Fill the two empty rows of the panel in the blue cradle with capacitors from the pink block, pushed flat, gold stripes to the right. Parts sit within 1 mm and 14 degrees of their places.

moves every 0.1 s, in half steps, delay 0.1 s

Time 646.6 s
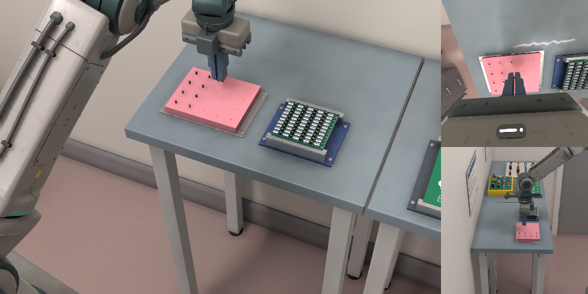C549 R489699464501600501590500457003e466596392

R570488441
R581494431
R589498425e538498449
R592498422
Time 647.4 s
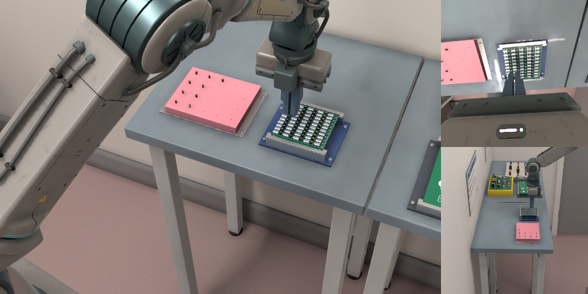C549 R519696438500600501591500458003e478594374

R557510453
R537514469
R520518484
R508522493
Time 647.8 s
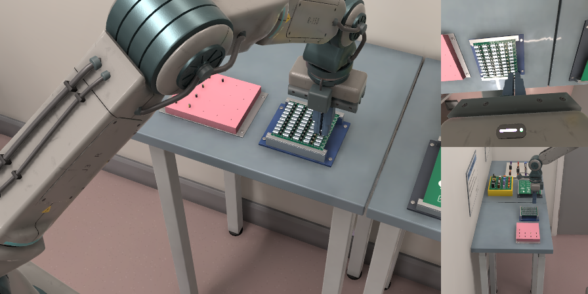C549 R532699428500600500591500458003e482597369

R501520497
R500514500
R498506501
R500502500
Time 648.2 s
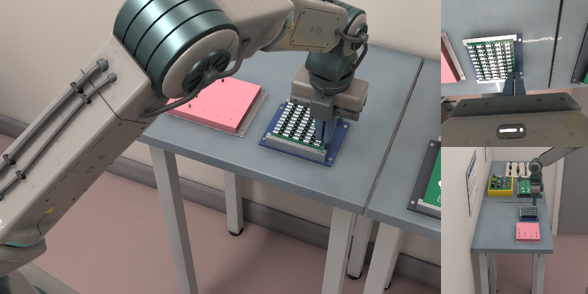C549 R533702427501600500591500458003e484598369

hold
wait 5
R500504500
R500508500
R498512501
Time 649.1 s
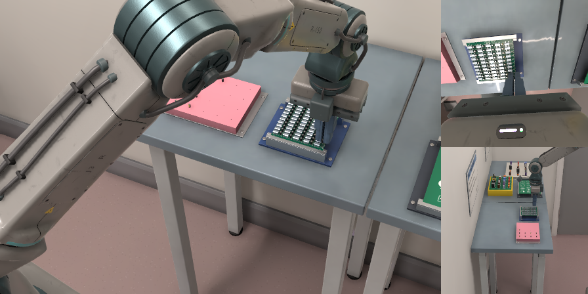C549 R533702427501600500591500458003e484599369

R498512501
hold
hold
R500500500
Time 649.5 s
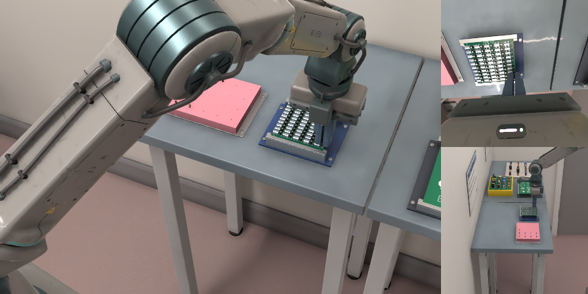C549 R532705427501600500591499458003e484600370

hold
hold
R500500500500500500510
hold
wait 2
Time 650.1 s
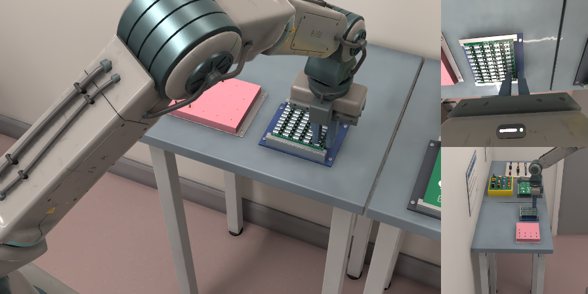C549 R532705427501600500591500458013e484600370

R500496500
R500488500
R497480503500506500500
R492474507500516500500
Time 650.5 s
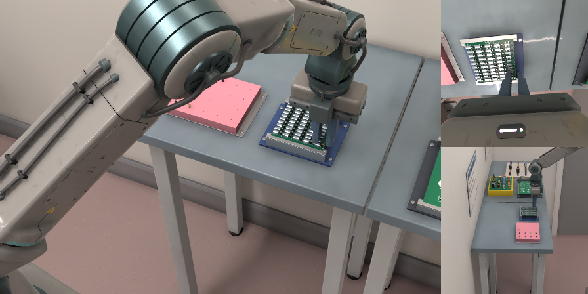C549 R532704427501600500591500458013e484599370

R483476517500534500500
R473482525500556500500e477486519
R463490533500576500500
R456494542500590500500
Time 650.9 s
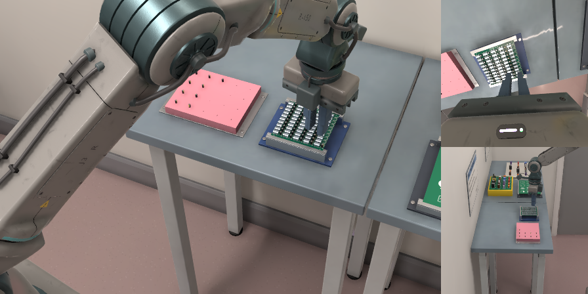C549 R529699430501600500579500439013e481596372

R451498546499598498500
R451500546499602498500
R451498544500602500500
R451498546500602500500
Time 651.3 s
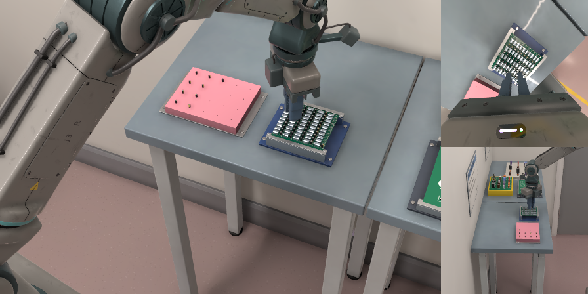C549 R519699440502600500517500401013e472594381

R451500546500602500500
R451500546500602500500e460500541
R451500546500602500500
R451500546500602500500
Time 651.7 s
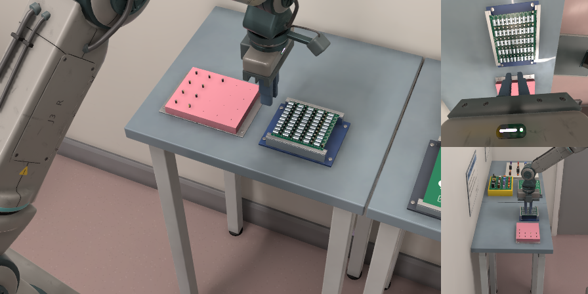C549 R509698449501600500449500414013e463593390

R451502546500602500500
R451500546500602500500
R451502546502602499500
R451502546502602499500
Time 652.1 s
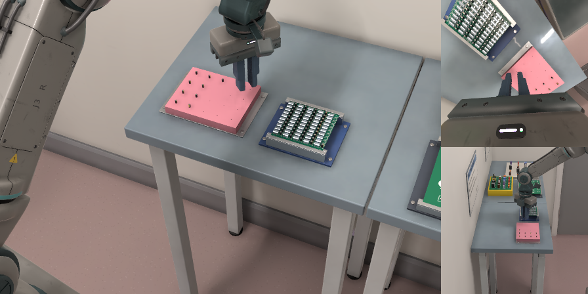C549 R499699459500600500406500467013e454594399

R454506543500596500500
R461508538500584500500
R470518528500564500500e475516524
R479528519500542500500e484516521
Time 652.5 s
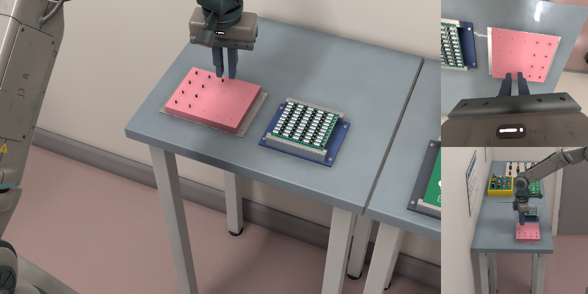C549 R491700466500600500403500523013e445597406

R490536508500524500500e489520521
R495532504e488518519
R500520500e492512512
hold
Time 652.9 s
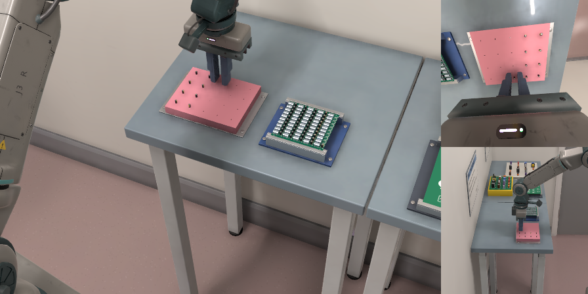C549 R488706469500600500410500543013e442601411

R500502500
hold
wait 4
R500500500500500500487
hold
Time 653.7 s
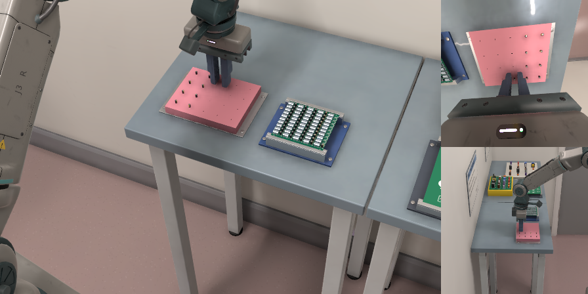C549 R488707469500600501410500543013e442601411

hold
hold
R500494500
R500484500
R500474500
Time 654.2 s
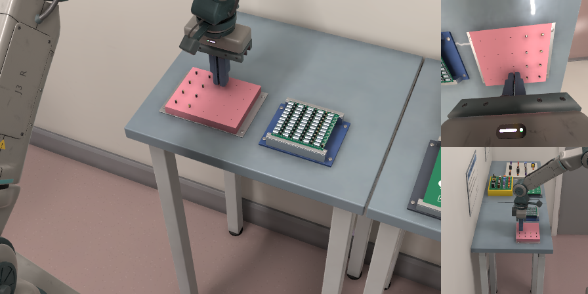C549 R489706469500600501410500543003e442601411

R500470500
R503470497500494500500
R508468493500484500500
R518472485500466500500
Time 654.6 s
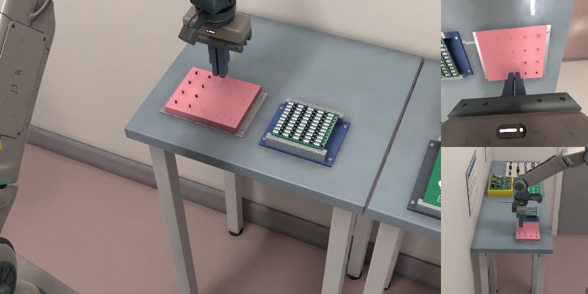C549 R489700469500600501408500540003e441599410

R529480476500444500500
R538490466501424502500
R546494459501410502500
R549496456501402502500
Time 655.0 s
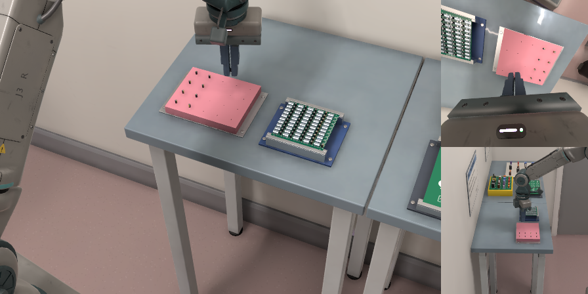C549 R495697463500600501400500500003e445595405

R549498456502398499500
R549498456502398499500
R549498456500398500500
R549500456500398500500
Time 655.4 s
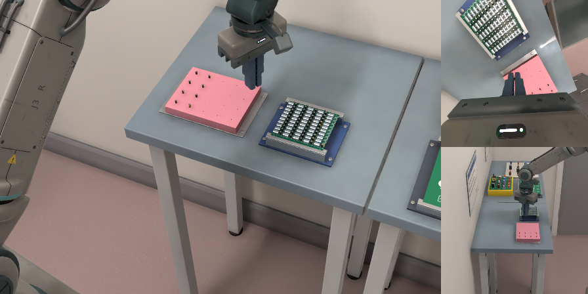C549 R505696454500600501423501436003e455593397

R549500456500398500500e552500457
R549500456500398500500
R552500457500398500500
R549502456500398500500
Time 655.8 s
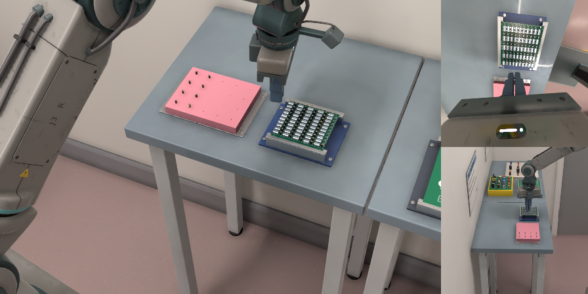C549 R515696445500600500483500401003e465593389

R549500456500398500500
R549500456500398500500
R549502456500398500500
R546504459500406500500
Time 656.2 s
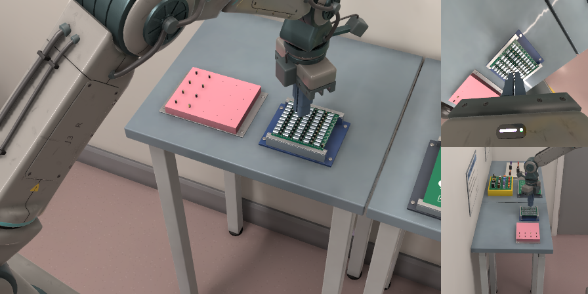C549 R524696438500600500543500410003e473594381

R542504463502418499500
R531508473500436500500
R521514481499456498500
R510520492499476498500
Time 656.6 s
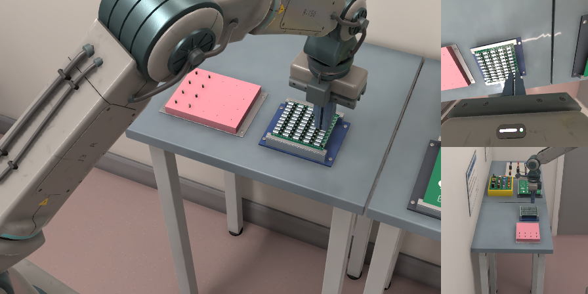C549 R532698430500600500587500451003e480597373

R503522497
R499520498
R500514500
R500508500501500502500
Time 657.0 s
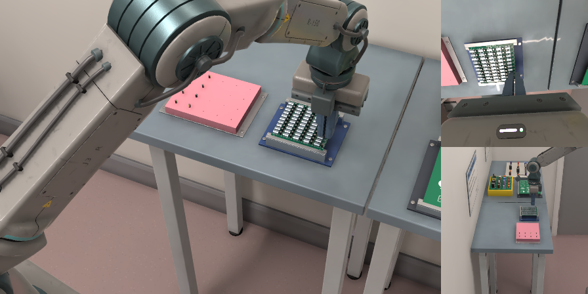C549 R533702429501600500590499457003e482598373

hold
hold
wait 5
R500504500
R500508500
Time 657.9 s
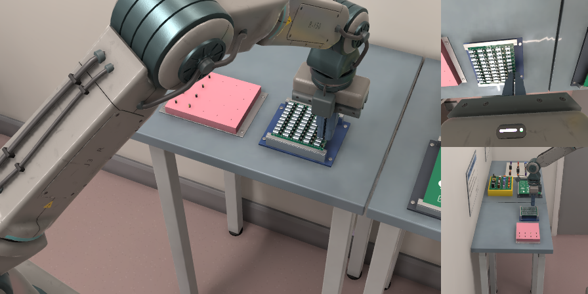C549 R533702429500600500591500458003e483599373

R500510500
R500510500
hold
hold
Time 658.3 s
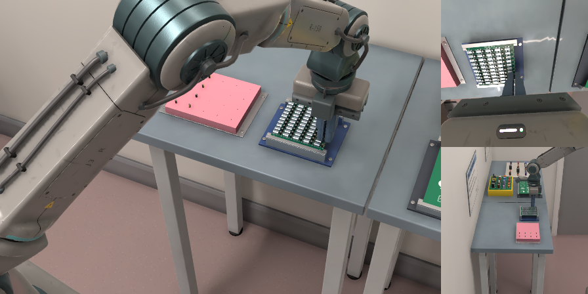C549 R533704429500600500591500458003e483600373

hold
R500500500500500500510
hold
hold
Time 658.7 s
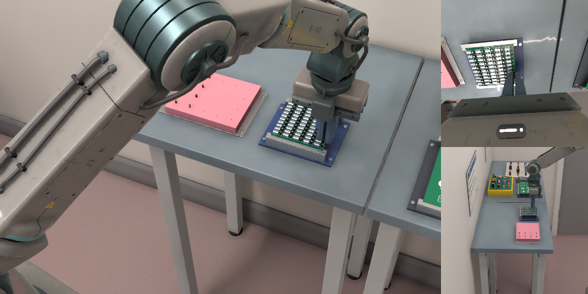C549 R533704429500600500591500458004e483600373

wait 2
R500492500
R498484501500502500500e499494492
R487476505500510500500
R472474511500522500500
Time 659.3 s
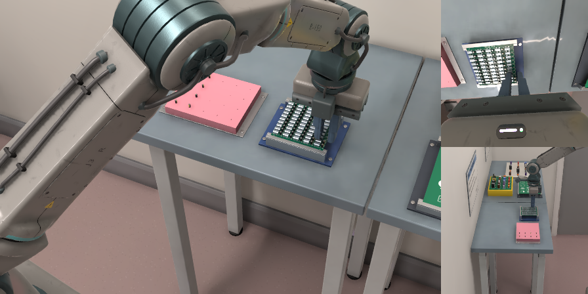C549 R533704429500600500591500457013e483600373

R446478522500540500500
R423486534500558500500
R402494541500576500500
R389496546500586500500
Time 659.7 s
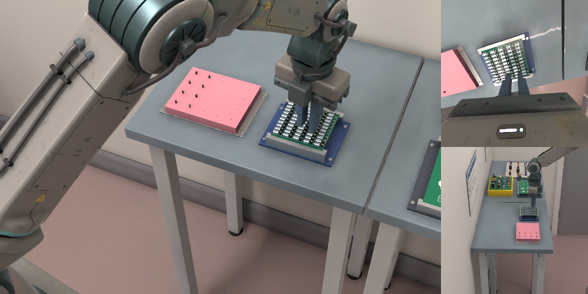C549 R526699432500600500580500441013e476594375

R384498548500592500500
R382500549498592501500
R384502548498594501500
R386502548500592500500
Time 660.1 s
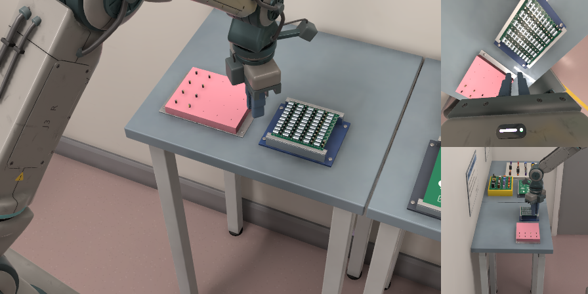C549 R501699443500600501526501403013e461588385

R399506543500582500500
R415510536500568500500
R441524525500548500500e471506526
R463536514500530500500
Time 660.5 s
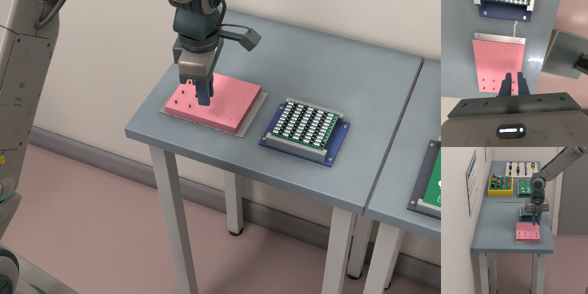C549 R482700451500600501475501403013e447585392

R483536506
R495526504500504500500
R500514500
hold
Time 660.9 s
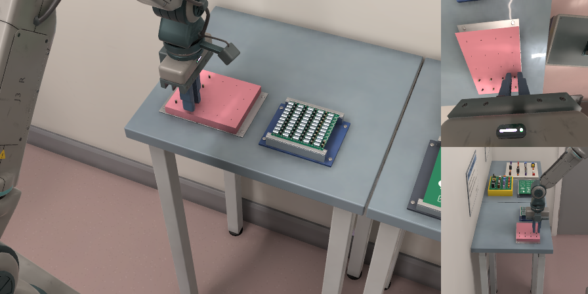C549 R475706454500600500457500410013e446588396

hold
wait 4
R500498500500500500487
hold
hold
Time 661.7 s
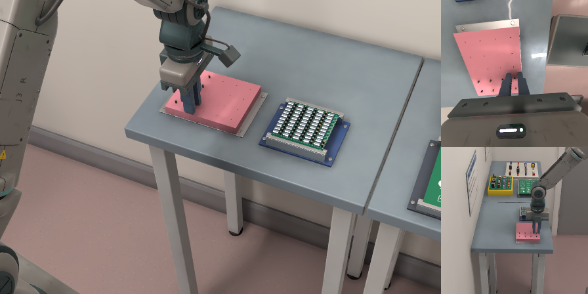C549 R476707453500600500457501410013e446588397

hold
hold
hold
hold
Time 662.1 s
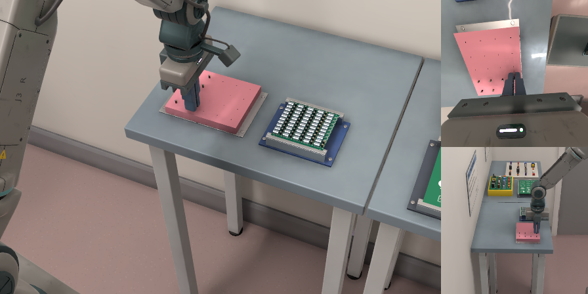C549 R476707454500600500457501410003e446588396

hold
R500496500
R500484500
R500474500
R500470500
R506470498500494500500
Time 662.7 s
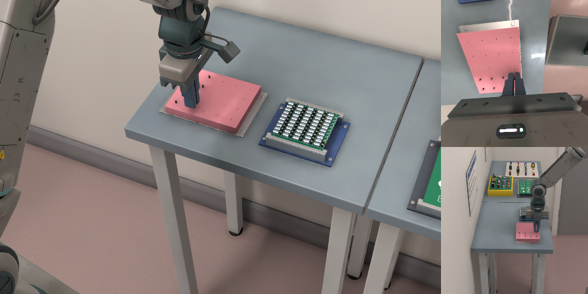C549 R476704454500600501457501410003e446587395

R519468493500486500500
R540472483500468500500
R567482474501450502500
R592490465501432502500
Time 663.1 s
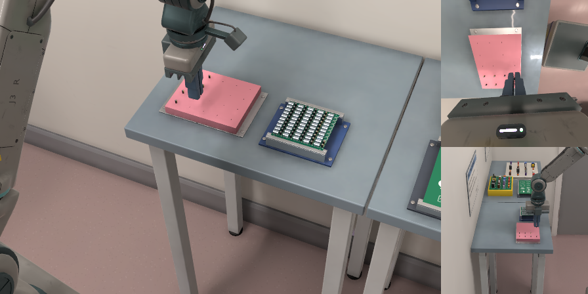C549 R478699453501600501463501407003e447584392

R608494459500420500500
R615498454500410500500
R618500455500408500500
R620500455500408500500
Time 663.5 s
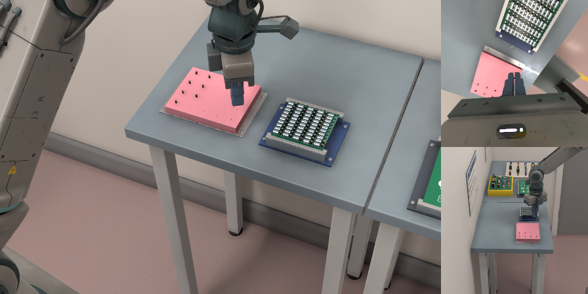C549 R499697444500600500519500402003e460587385

R618500455501408497500
R610502456499412498500
R597506463500424500500
R575510472500442500500
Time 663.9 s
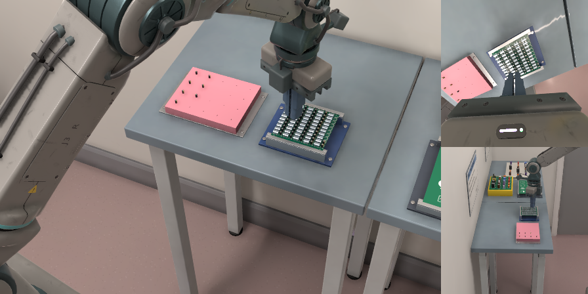C549 R523697435501600500573500431003e474593377

R549516482500462500500
R524518491499478498500
R509522496
R502518499
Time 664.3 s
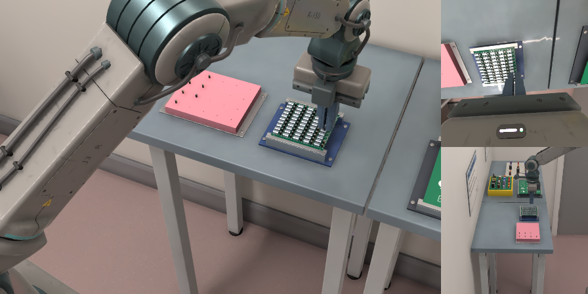C549 R534699431500600500590500456003e482599374

R500514500
R498508501
hold
hold
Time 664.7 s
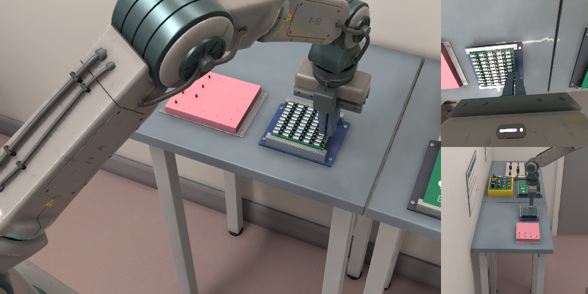C549 R534702431501600500590499457003e483600375

hold
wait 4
R500504500
R500508500
R500512500
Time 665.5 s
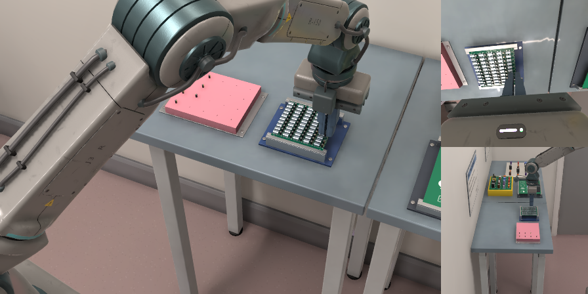C549 R534703431501600500590499457003e483600375

R500510500e507506495
hold
hold
hold
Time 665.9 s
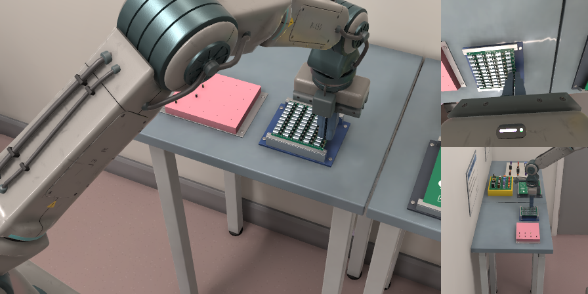C549 R534705431501600500590499457003e484601374

R501500502500500500510
hold
R500500500
hold
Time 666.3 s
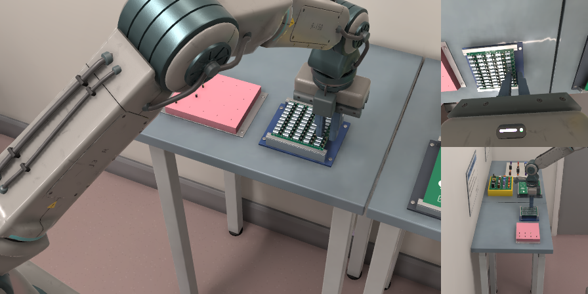C549 R534704431501600500590499457013e484602374

hold
R500492500
R498484501500502500500
R493476503500510500500
R486474508500524500500
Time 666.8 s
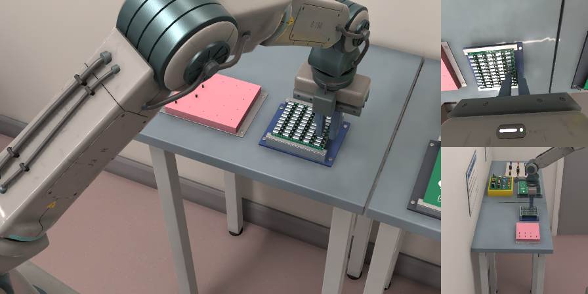C549 R534703431501600500590499457013e483601374

R472480515500546500500
R458486520500566500500
R445494525500584500500
R438496528497594499500
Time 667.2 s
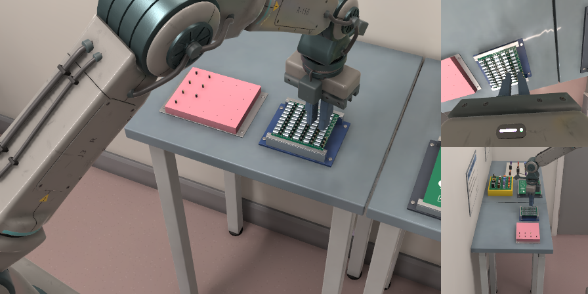C549 R530699433501600500579499438013e478597377

R435498531497600499500
R436498533499602498500
R437500530500602500500
R435498531500602500500
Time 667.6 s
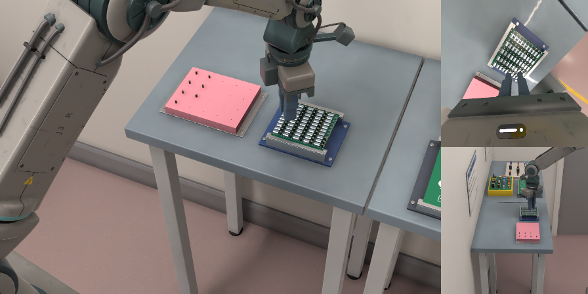C549 R516699440501600499517499401013e468592385

R435498531500602500500e449486530
R435500531499602498500e449488528
R437500530501602497500
R435500531502602499500
